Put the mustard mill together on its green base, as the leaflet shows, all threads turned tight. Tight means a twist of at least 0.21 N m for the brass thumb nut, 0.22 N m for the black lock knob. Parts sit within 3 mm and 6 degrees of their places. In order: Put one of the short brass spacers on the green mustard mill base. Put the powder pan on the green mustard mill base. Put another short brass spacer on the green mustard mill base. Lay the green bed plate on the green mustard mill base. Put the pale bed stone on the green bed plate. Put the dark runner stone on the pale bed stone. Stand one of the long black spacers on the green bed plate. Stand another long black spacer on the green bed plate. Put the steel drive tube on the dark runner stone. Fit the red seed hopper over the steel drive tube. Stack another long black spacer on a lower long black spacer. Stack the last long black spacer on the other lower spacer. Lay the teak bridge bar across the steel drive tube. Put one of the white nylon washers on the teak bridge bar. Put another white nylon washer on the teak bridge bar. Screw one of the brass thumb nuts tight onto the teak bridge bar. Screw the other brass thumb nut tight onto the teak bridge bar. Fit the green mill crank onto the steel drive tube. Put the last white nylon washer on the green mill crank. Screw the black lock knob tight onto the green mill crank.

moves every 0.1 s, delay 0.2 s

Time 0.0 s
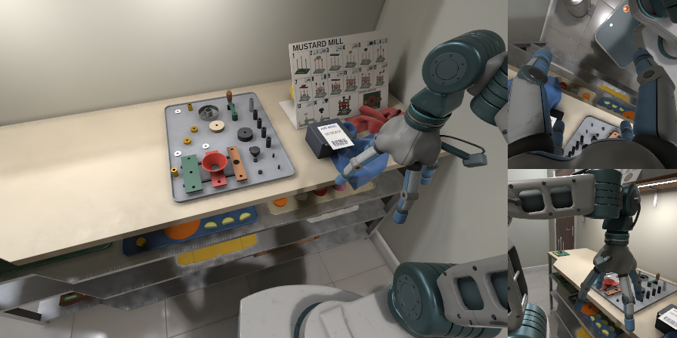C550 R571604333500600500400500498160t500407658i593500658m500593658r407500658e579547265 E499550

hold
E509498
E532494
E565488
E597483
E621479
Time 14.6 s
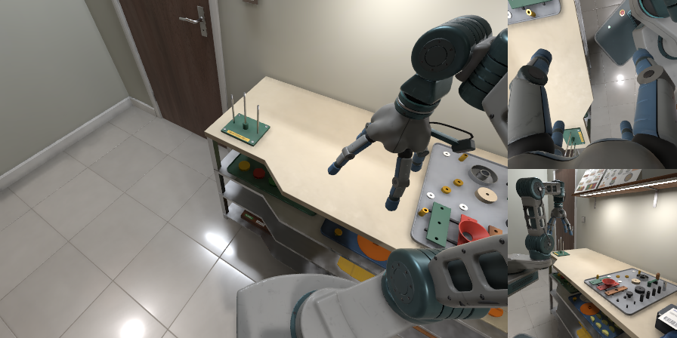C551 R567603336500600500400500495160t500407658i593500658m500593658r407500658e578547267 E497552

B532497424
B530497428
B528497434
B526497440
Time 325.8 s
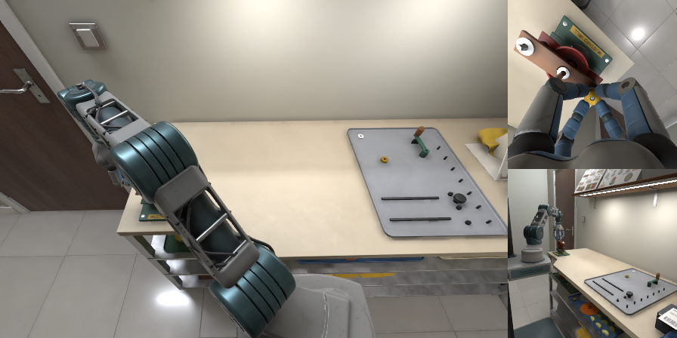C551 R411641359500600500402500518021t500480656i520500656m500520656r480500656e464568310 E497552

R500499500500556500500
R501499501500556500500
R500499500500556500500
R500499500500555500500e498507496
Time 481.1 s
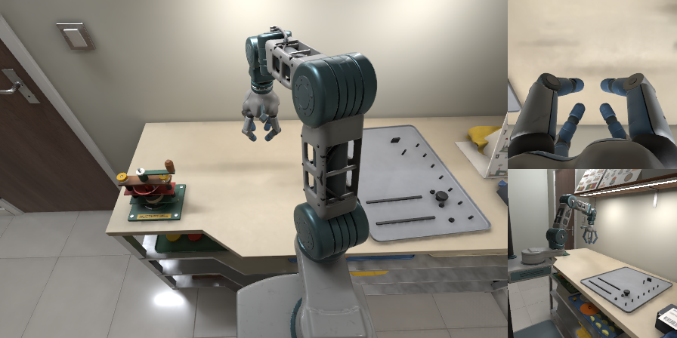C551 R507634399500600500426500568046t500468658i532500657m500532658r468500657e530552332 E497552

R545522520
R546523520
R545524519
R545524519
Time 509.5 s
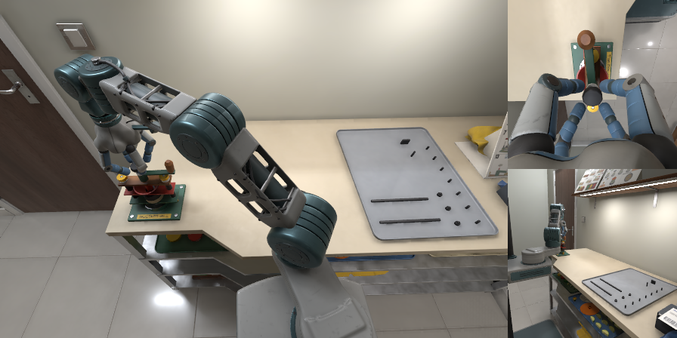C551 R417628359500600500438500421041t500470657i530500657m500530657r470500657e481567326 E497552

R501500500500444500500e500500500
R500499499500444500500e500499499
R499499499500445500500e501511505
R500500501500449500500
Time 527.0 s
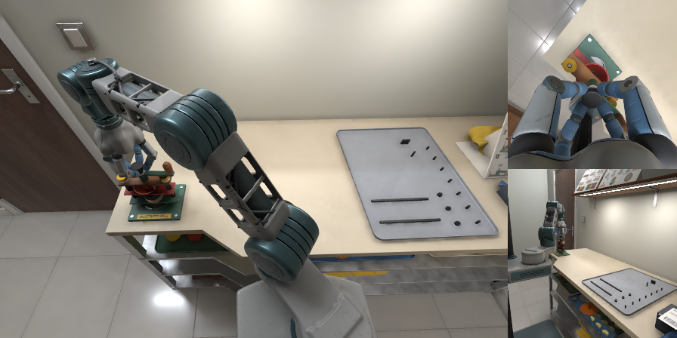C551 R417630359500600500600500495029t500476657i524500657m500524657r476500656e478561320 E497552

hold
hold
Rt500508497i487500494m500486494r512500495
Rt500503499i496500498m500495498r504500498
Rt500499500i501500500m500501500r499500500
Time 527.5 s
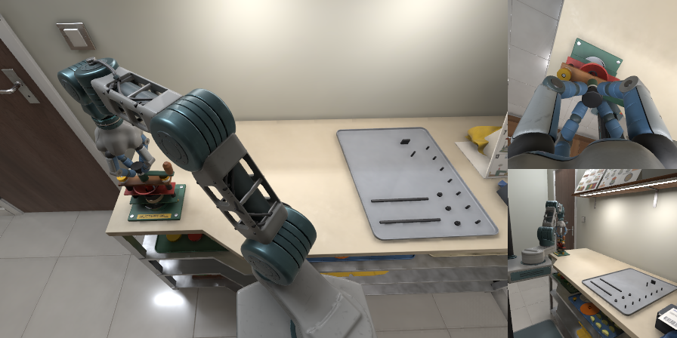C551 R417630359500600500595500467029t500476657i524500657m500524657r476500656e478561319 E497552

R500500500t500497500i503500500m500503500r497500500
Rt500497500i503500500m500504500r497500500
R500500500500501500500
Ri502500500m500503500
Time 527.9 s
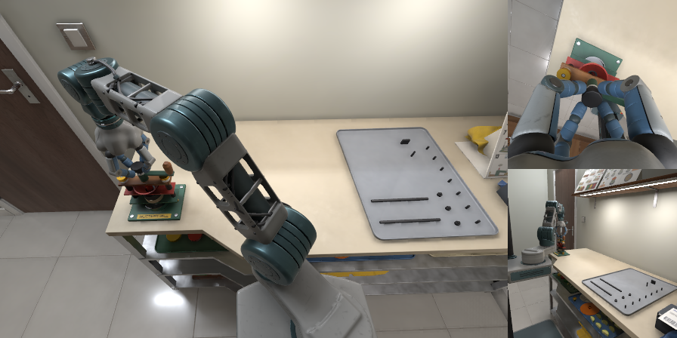C551 R417630359500600500594500467035t500473657i526500657m500526657r473500657e478561319 E497552

Rt500499500i502500500
Rt500499500i502500500r499500500
Rt500499500m500501500r498500501
Rt500499500
Ri501500501
hold
R500499500
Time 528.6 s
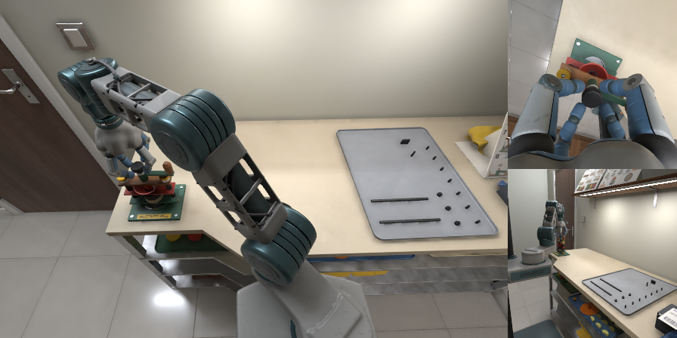C551 R417630359500600500594500466041t500470657i530500657m500530657r470500657e478561319 E497552

R500492500
R501484499500499500500t500494500i506500500m500506500r494500500
R505484496500495500500t500482500i518500500m500518500r482500500
R510488492500489500500t500471500i528500500m500529500r471500500
R512491491500479500500t500473500i528500500m500528500r472500500
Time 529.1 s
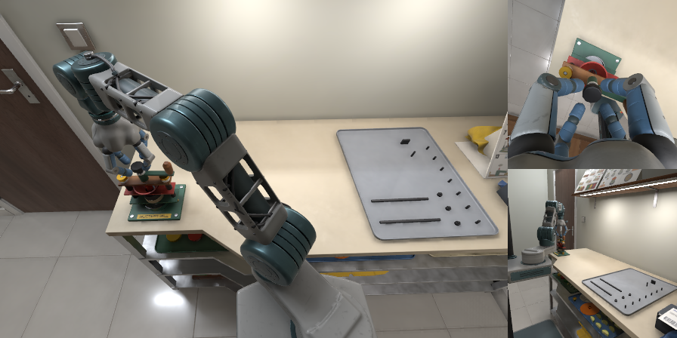C551 R418626359500600500595500467048t500466657i534500658m500533657r466500658e478560319 E497552

R512492491500471500500
R511493492500467499500i509500499
R510494492500467499500
R509494493500467500500
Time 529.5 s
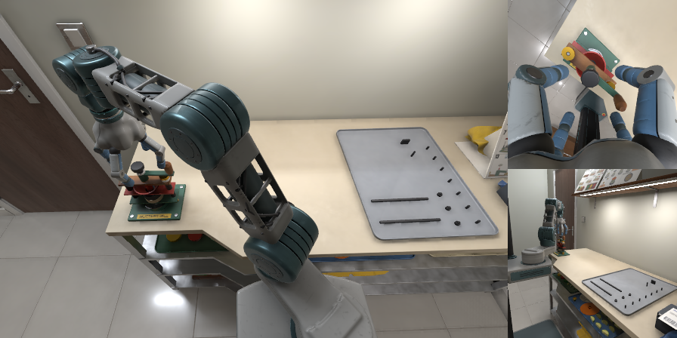C551 R423622355500600500600500501107t500436658i563500658m500562658r437500658e483556317 E497552

R509494493500466500500
R510494493500467500500
R509494493500467500500e512497502
R509494494499467499500
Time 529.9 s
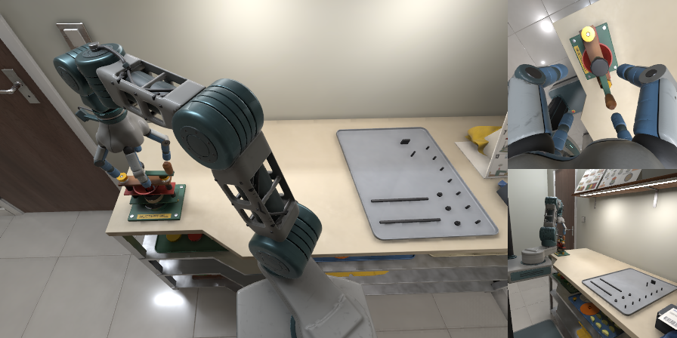C551 R426620352500600500587500550110t500436657i564500657m500564658r436500658e488554315 E497552

R509494494499467499500
R508495493500467500500
R508495493500466500500
R509494494500467500500
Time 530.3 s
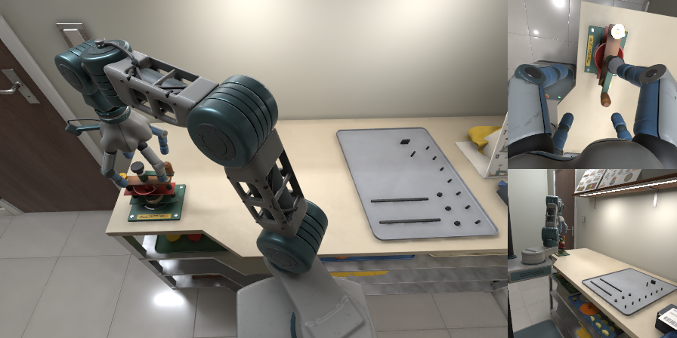C551 R430617349500600500552500585110t500436657i564500657m500564658r436500658e493553315 E497552

R509495494500467500500
R509494493500467500500
R509494493499467499500
R509494493499467499500
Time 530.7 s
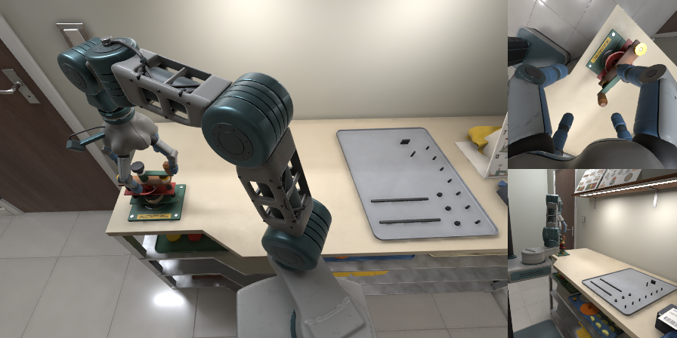C551 R434615346499600501504499600110t500436657i564500657m500564658r436500658e498551314 E497552

R509494493500467500500
R511493492500467500500
R511493491500468500500
R512493491500473500500
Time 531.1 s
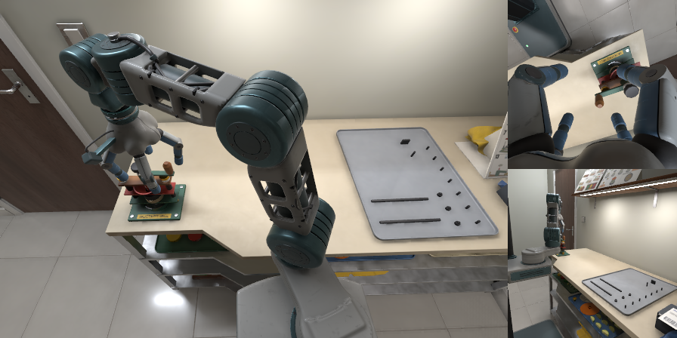C551 R438612343500600500456500590110t500436657i564500657m500564658r436500658e503550313 E497552

R512492491500481500500
R508495494500490499500
hold
hold
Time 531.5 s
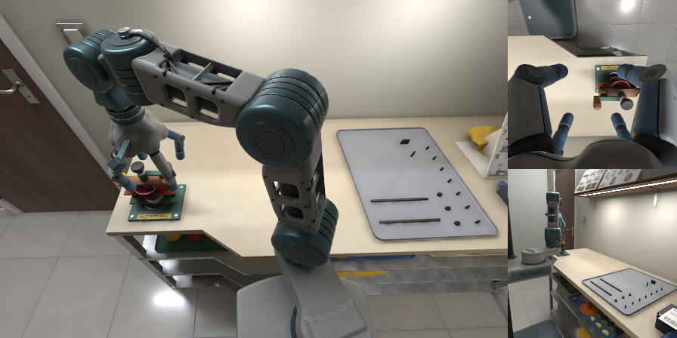C551 R443609339499600500427499569110t500436657i564500657m500564658r436500658e509548311 E497552

hold
hold
hold
hold
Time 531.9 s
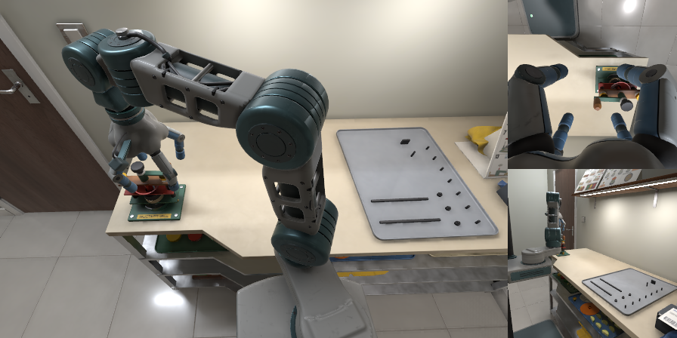C551 R443609339500600500427500568110t500436657i564500657m500564658r436500658e509548311 E497552

hold
hold
hold
hold
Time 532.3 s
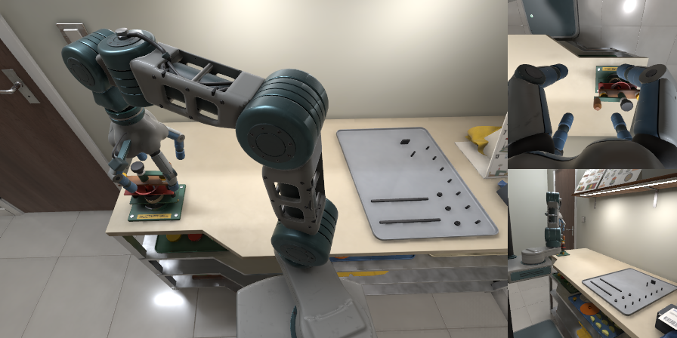C551 R443609339500600500427500568110t500436657i564500657m500564658r436500658e509548311 E497552

hold
hold
hold
hold
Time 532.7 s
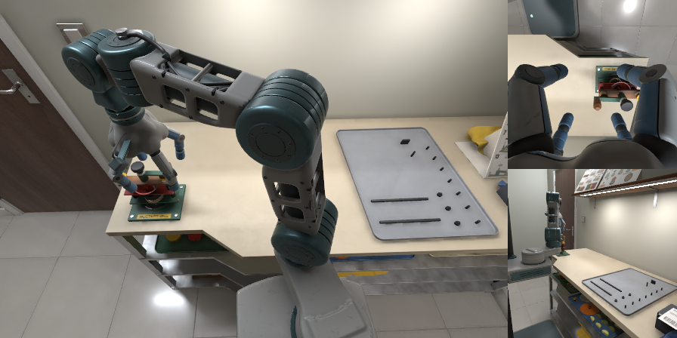C551 R443609339500600500427500568110t500436657i564500657m500564658r436500658e509548311 E497552

done
